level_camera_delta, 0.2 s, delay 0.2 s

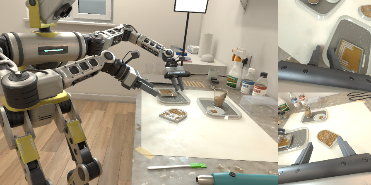R 67 268 791, 86 50 12, 13 0 -99, 70. L 237 357 1100, 29 71 -64, -91 0 -41, 25. Camera 381, 2 34 94, 100 -6 0

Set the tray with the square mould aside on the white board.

R500500500 L500487500500500500540
